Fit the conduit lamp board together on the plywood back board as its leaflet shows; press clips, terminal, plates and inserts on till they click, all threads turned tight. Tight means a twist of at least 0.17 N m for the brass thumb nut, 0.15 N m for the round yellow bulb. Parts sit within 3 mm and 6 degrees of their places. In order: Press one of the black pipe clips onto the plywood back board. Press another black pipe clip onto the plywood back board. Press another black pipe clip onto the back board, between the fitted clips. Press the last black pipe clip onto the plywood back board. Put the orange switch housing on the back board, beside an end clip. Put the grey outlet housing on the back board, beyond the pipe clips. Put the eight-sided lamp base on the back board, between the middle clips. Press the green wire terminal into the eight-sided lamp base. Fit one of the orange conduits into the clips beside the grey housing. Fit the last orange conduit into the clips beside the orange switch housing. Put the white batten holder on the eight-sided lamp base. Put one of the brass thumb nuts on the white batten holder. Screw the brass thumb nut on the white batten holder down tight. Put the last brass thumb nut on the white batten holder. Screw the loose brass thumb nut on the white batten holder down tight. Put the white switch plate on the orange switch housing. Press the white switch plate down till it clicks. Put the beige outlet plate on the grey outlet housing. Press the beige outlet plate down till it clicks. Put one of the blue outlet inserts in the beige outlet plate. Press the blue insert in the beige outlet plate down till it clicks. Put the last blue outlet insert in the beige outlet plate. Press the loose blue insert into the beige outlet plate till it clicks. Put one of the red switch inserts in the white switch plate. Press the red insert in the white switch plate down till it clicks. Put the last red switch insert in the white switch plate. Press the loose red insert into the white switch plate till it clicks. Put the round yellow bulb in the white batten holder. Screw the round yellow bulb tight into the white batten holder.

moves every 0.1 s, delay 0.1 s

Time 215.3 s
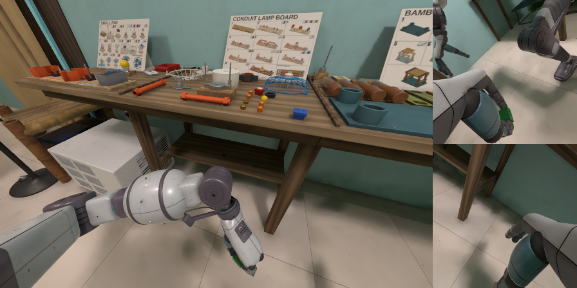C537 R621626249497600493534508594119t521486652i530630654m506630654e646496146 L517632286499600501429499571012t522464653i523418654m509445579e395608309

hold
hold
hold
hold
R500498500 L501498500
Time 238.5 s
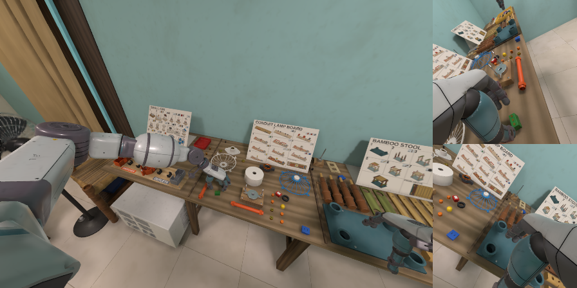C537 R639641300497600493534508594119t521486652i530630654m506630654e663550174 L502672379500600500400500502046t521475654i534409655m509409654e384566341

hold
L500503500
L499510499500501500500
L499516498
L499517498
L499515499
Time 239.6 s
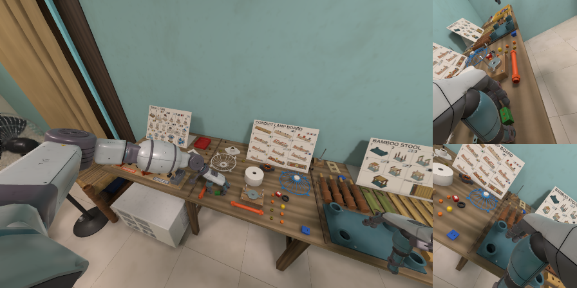C537 R639641300497600493534508594119t521486652i530630654m506630654e663550174 L501681379500600500400500503046t521475654i534409655m509409654e386572341

hold
Lt500495500i500504500m500503500
Lt500493500i500506500m500504500
Li500506500m500504501
Lt500494500i500506500m500504501
Lt500495500i500506500m500505500
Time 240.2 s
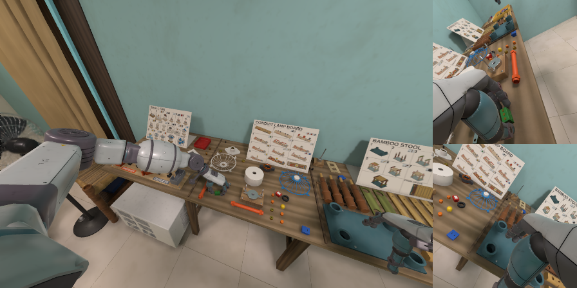C537 R639641300497600493534508594119t521486652i530630654m506630654e663550174 L501681379500600500400500503033t522468654i534416655m509413655e386571341

Lt500495500i500506500m500506500
Lt500500499i500501500m500506500
Lt500496499i500503499m500502499
Lt501488497i499506498m500503498
Lt501483496i499508498m500504497
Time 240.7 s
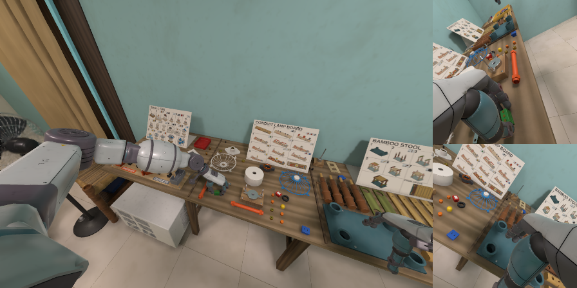C537 R639641300497600493534508594119t521486652i530630654m506630654e663550174 L501681379500600500400500503028t521467653i534419655m509418655e386571341

L500496500t501485496i499507498m500505498
L500487500m500506498e498491501
L500477500i499508498e496486501
L501470500t501486497e494484499
L500466500e492484498
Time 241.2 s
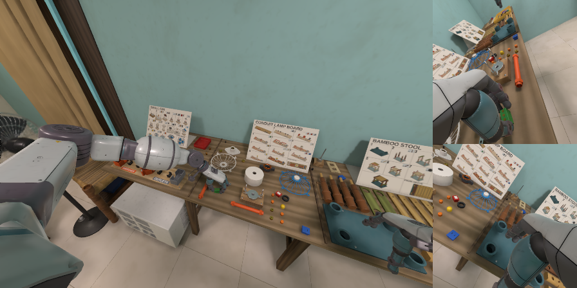C537 R639641300497600493534508594119t521486652i530630654m506630654e663550174 L501673379500600500400500503026t521465653i534420655m509417654e384566341

L500462500t501485497m500507498e491483498
L500467499t502484496i498509498e493485498
L500473501t502482495i498510497m499508497
L500482501t502481495m499509497
L500494499
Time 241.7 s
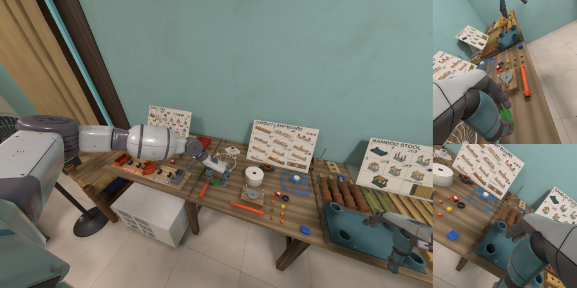C537 R639641300497600493534508594119t521486652i530630654m506630654e663550174 L501657379500600501400500503025t522465653i534420655m509418654e380559340

hold
hold
hold
B501502500
B503506500
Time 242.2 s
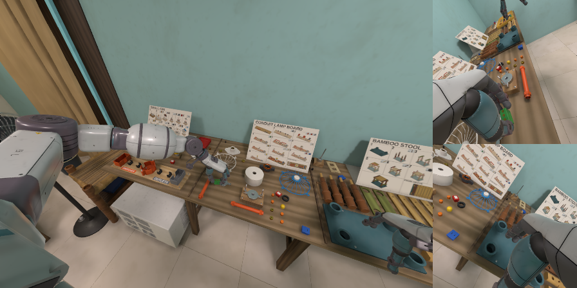C537 R639641300497600493534508594119t521486652i530630654m506630654e663550174 L501656379500600500400500503025t522465653i534420655m509418654e380559340

B506512500
B509519500
B512525500
B514530500
B516533500
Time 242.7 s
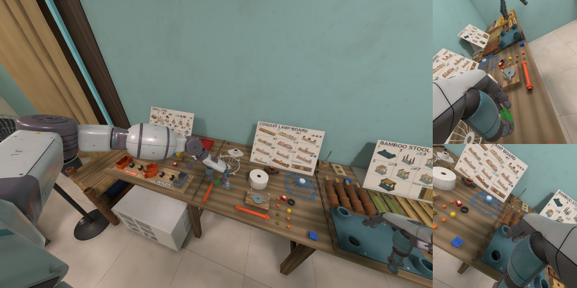C537 R639641300497600493534508594119t521486652i530630654m506630654e664550173 L501656379500600500400500503025t522465653i534420655m509418654e381559339

B516533500
B516533500
B515532500
B514529500
B512524500
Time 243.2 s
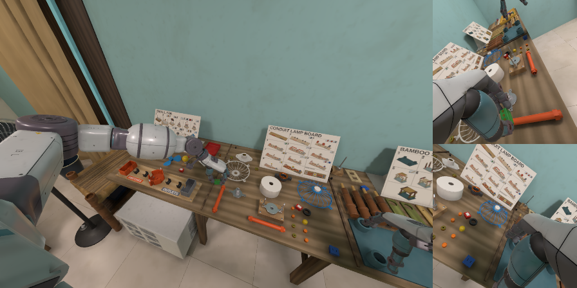C537 R639641300497600493534508594119t521486652i530630654m506630654e663550174 L502656378500600500400500503025t522465653i534420655m509418654e380559339

B509518500
B506512500
B502505500
hold
hold
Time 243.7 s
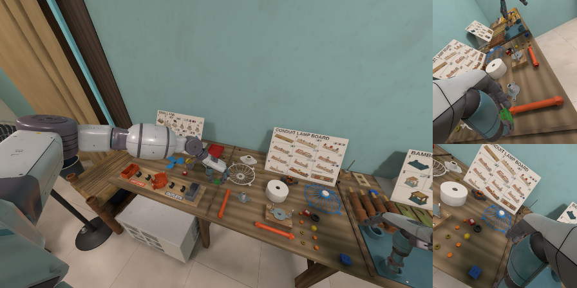C537 R639641300498600492534508594119t521486652i530630654m506630654e664550173 L502656378500600500400500503025t522465653i534420655m509418654e380559339

hold
hold
hold
hold
hold
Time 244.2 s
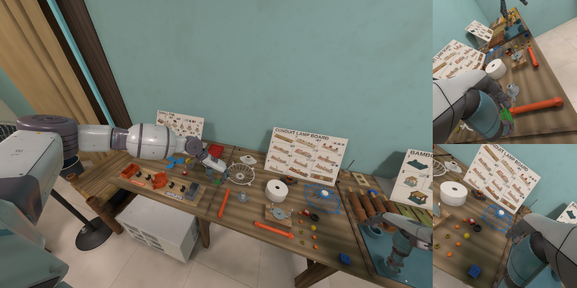C537 R639641300497600493534508594119t521486652i530630654m506630654e663550173 L501656378500600500400500503025t522465653i534420655m509418654e380559339

hold
L489500502500496500500
L475500505500491500500
L462500507500486500500
L455500508500483500500e468491475
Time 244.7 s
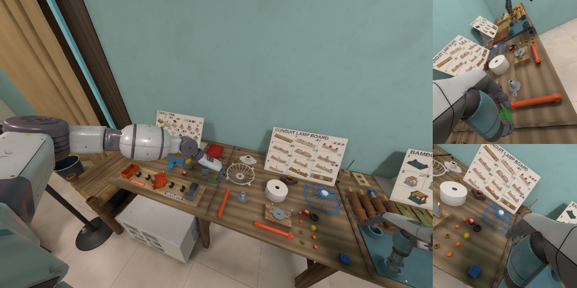C537 R639641300497600493534508594119t521486652i530630654m506630654e663550174 L492656380500600500400500490025t522465653i534420655m509418654e372558334

L451500509500482499500e468491472
L452499510500482499500e469493471
L452500510500482500500e471494471
L452501509500482501500
L452499510500481500500
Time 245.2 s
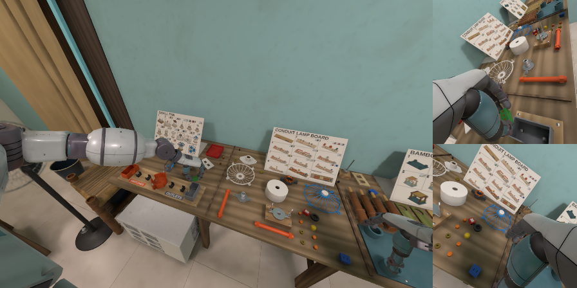C537 R639641300497600493534508594119t521486652i530630654m506630654e663549174 L468656385500600500408500460025t522465653i534420655m509418654e359554321

L451500510500481500500
L451501510500482500500
L451500510500482501500t501481494m500508497
L452500510500482501500
L452500510500482500500
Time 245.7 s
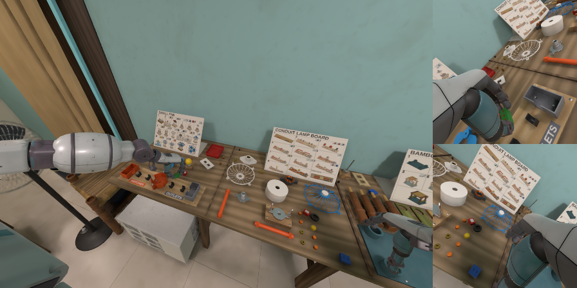C537 R639641300497600493534508594119t521486652i530630654m506630654e663549174 L439656391500600500430500428025t522465653i534420655m509418654e345553303

L451501510500482500500
L452502510501482501500
L458512508501482501500
L466523506500483500500
L480528504500487500500
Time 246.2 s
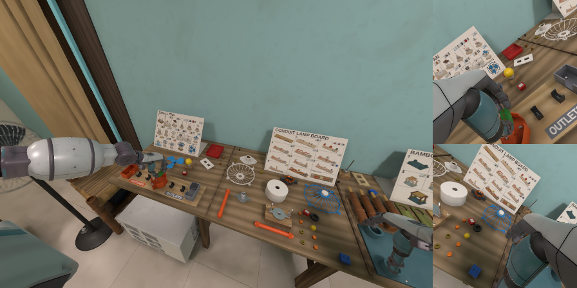C537 R639641300497600493534508594119t521486652i530630654m506630654e663549174 L417660396501600500456500410025t521465653i534420655m509418654e340551294

L494528502500491501500
L500525500
L501520500e506502511
L500511500
L501502501501500500500
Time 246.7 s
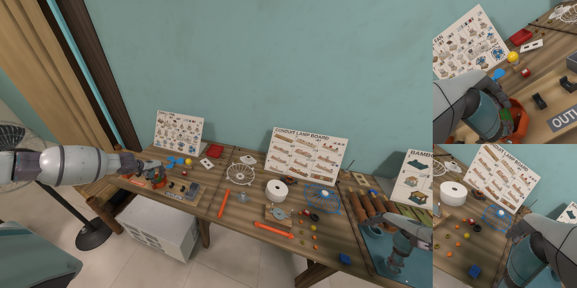C537 R639641300497600493534508594119t521486652i530630654m506630654e663549174 L413673397500600500466500406025t521465653i534420655m509418654e343554298

hold
hold
L500500500
hold
L500501500
L499503500500501500500
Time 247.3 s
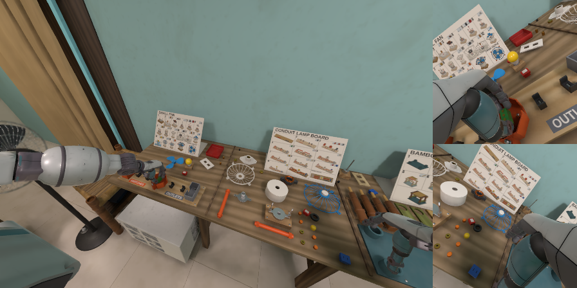C537 R639641300497600493534508594119t521486652i530630654m506630654e663550174 L413673397500600500466500406025t521465653i534420655m509418654e343554299

L499504501
L499504502
L499505502500500500500
L499506502
L499508502
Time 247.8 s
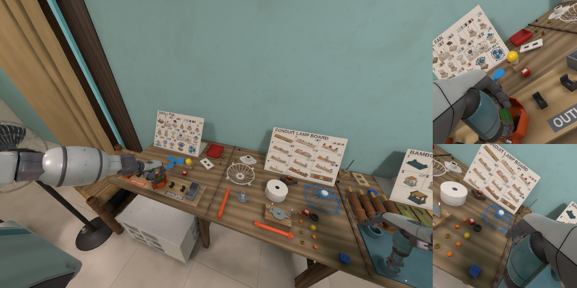C537 R639641301497600493534508594119t521486652i530630654m506630654e663550174 L413674398500600501466501406025t522465653i534420654m509419654e343554300

L499510501
Lt500481495m500505499
L499510501t501480495m500506498
L499510501
hold
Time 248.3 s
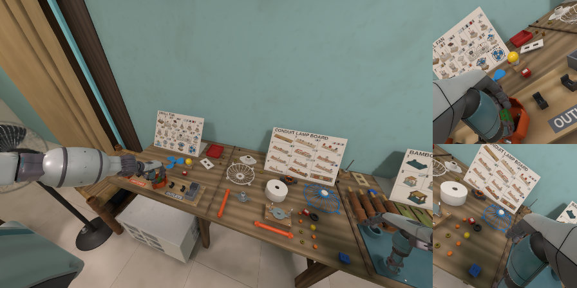C537 R639641301497600493534508594119t521486652i530630654m506630654e663550175 L413674398500600503466503406025t522466653i534421654m509420653e343555300

hold
L499506500
L499502500
L500499500
L501497499
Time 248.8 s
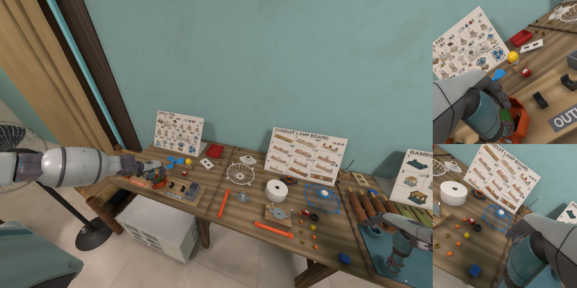C537 R639641300497600493534508594119t521486652i530630654m506630654e663550174 L412674397500600502466502406025t522466653i534421654m509419653e343554299

hold
hold
L500500499
hold
hold
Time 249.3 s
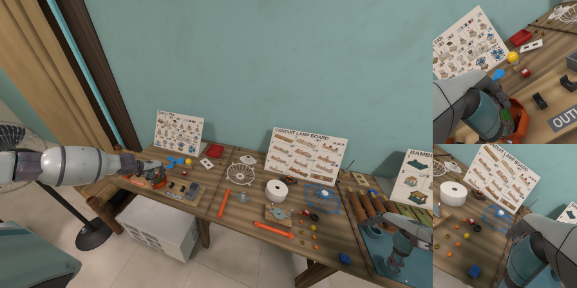C537 R639641300497600493534508594119t521486652i530630654m506630654e663549174 L413673397500600501466501406025t522465653i534420654m509418654e343554299

Lt501481495m499508497
L500501499
hold
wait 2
L500502501500501500500
L500504502500503500500
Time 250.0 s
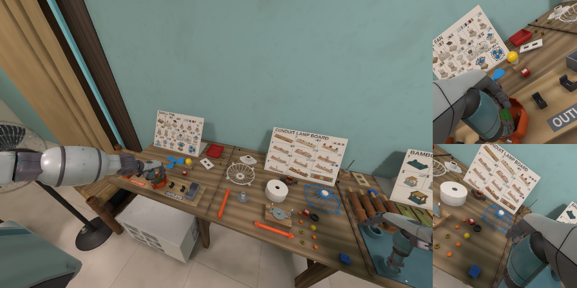C537 R639641300497600493534508594119t521486652i530630654m506630654e663549174 L413673397500600501465501406025t522465653i534420654m508419654e343554299

L500504502
L500505501
L500506502499500500500
L499507503
L499509502
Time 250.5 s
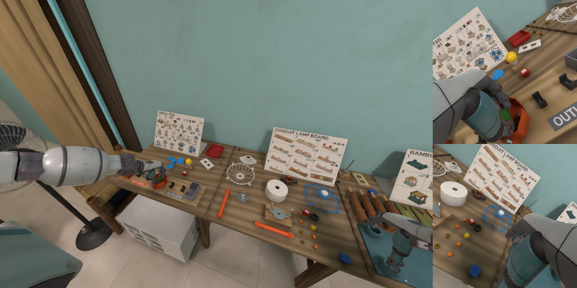C537 R639641301497600493534508594119t521486652i530630654m506630654e663550174 L413674398500600501463501407025t523466653i533421654m508420653e343555300

L499511501
hold
hold
hold
hold
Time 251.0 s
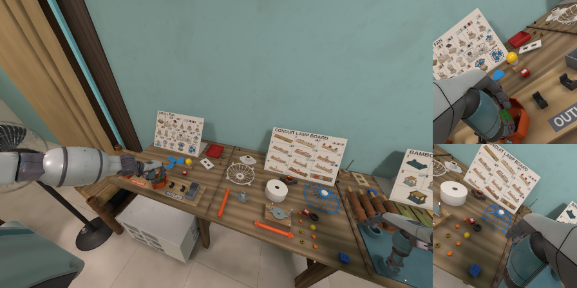C537 R639641301497600493534508594119t521486652i530630654m506630654e663550175 L413674399501600503463503407024t524466654i533422654m508421653e343555301

L499507501
L500503501
L500500500
L500498499
L501498499
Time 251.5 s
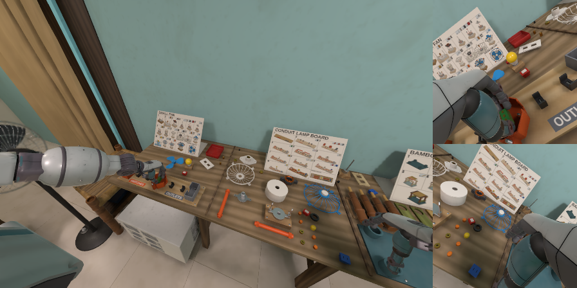C537 R639641300497600493534508594119t521486652i530630654m506630654e663549174 L412674397500600501463501407025t524466654i533421654m508420653e343554299

L501499499
hold
hold
L499501500499504500500
L499502500498508500500
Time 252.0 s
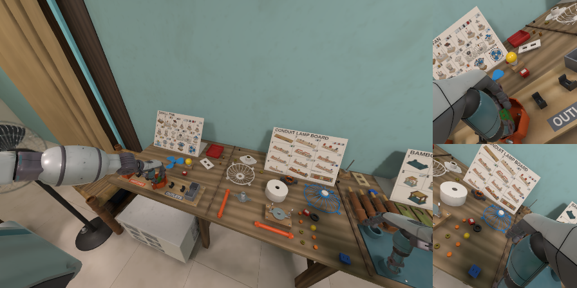C537 R639641300497600493534508594119t521486652i530630654m506630654e663549174 L413673397500600500462500407024t523465653i534422654m508419653e343554299

L499503500499506500500
hold
L500504501
L500505502
L500507502
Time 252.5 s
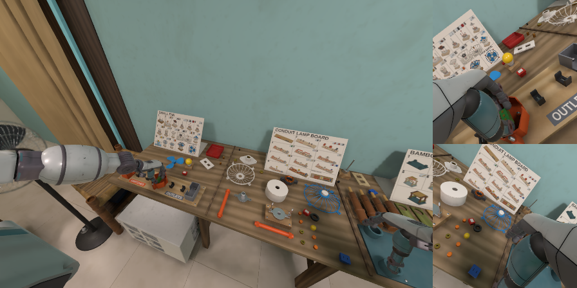C537 R639641300497600493534508594119t521486652i530630654m506630654e663550174 L412674397500600499456500410024t524465653i534422654m508420653e343554300

L500508503
L500510502
L500511501
L500511501
hold
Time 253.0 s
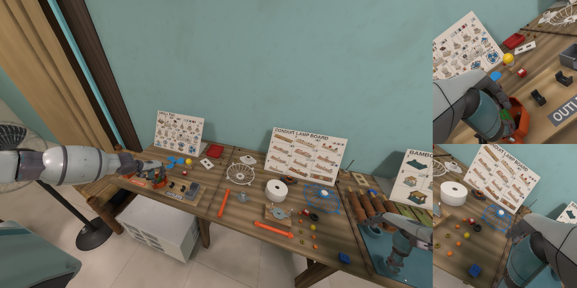C537 R639641301497600493534508594119t521486652i530630654m506630654e663550175 L412674399501600501456502410023t525466654i533422654m508421653e343554301

hold
L500507501
L500503501
L500500500
L501498499
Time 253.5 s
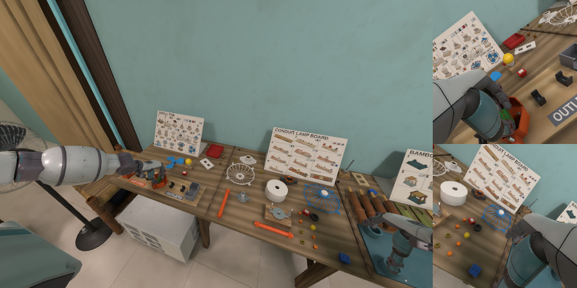C537 R639641300497600493534508594119t521486652i530630654m506630654e663549174 L412674397501600501456501410023t525465654i533423654m508421653e343554299

hold
L501499500
hold
Lt498484495i499504499m500509497
L501501500500501501500
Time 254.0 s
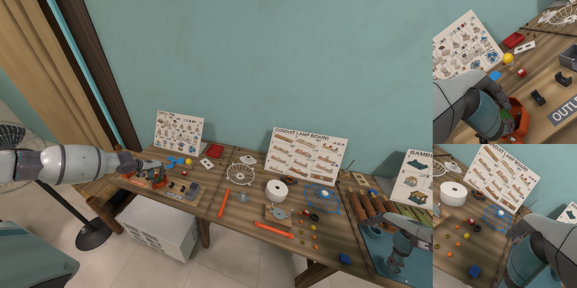C537 R639641300497600493534508594119t521486652i530630654m506630654e663549174 L412673397500600499456499410020t525463653i533425653m508418654e343554299

L501501500500505501500
L501501499500509501500
L502501499500510502500
L502502499499508502500
L501502500499505501500
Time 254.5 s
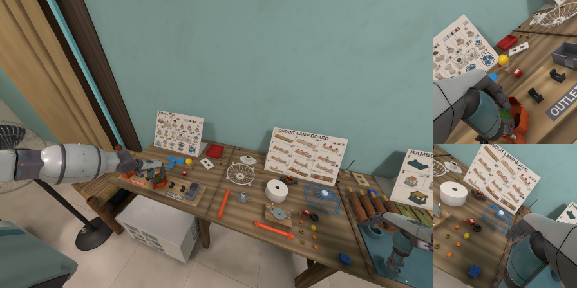C537 R639641300497600493534508594119t521486652i530630654m506630654e663549174 L413673397498600500447499415020t525462653i533425653m508418654e343554300

hold
hold
hold
L501504501500501500500
L502505502500502500500
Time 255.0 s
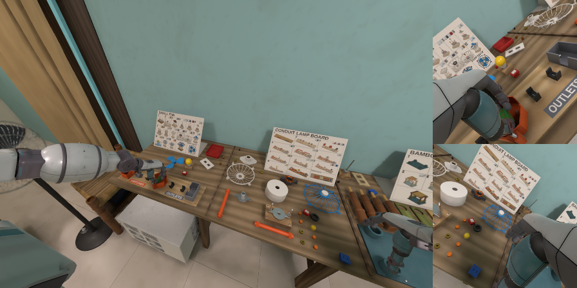C537 R639641300497600493534508594119t521486652i530630654m506630654e663550174 L413673397498600500443499418020t525463653i533425653m508419654e344554300

L501506502
L501508503
L501509503
L501510504t498483495m501506498
L501511503
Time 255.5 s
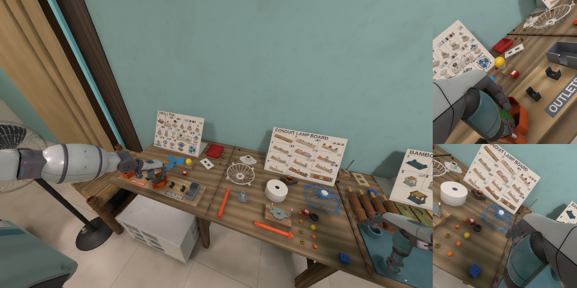C537 R639641301497600493534508594119t521486652i530630654m506630654e663550175 L413674398498600502442500419020t525464653i533426653m508421654e344554302

L501513502
hold
hold
L501509502
L501505502
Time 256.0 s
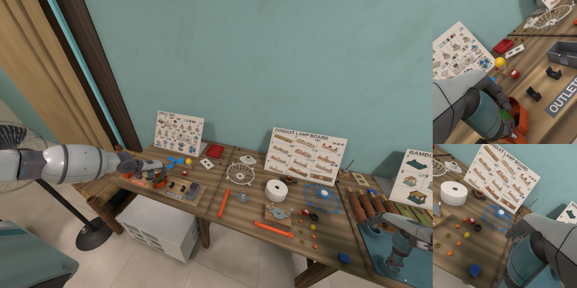C537 R639641301497600493534508594119t521486652i530630654m506630654e663550175 L413674398499600503442502419020t525464653i533426653m509421654e344554302

L501502501
L501500500
L502500500
L502500500
hold
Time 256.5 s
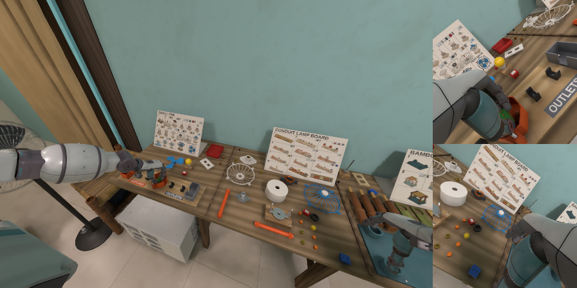C537 R639641300497600493534508594119t521486652i530630654m506630654e663549174 L413673397498600501442499419020t525464653i533426653m509420654e344554300

hold
L500503502499498502500
L499504502499497503500
L499505502
L499507503
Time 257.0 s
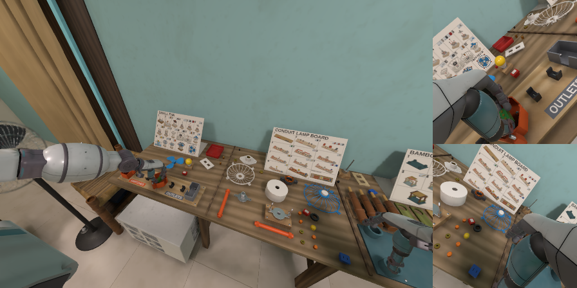C537 R639641301497600493534508594119t521486652i530630654m506630654e663550174 L413673398496600500444498417020t525463653i533426653m509419654e344554301

L499508504
L499510504
L499512503e504500507
L498513503498499501500e504500507
L498513503e505501508
